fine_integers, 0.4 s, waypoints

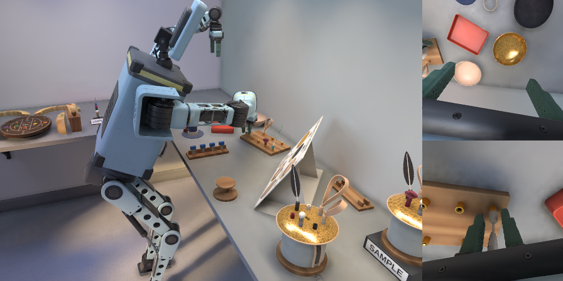R 556 135 49, 15 17 -97, -68 73 2, 26. L 455 437 421, 0 0 -100, 0 100 0, 110. Base. Camera -46 -1366 774, 23 87 -44, 97 -25 1
55585,13478,4946,-10642,27300,1529,2587,45540,43735,42132,-20,31400,-42,11000,0,0,0

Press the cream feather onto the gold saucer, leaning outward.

55554,13515,4868,-10629,27294,1533,0,45541,43740,42130,-20,31400,-44,11000,-1,2,0
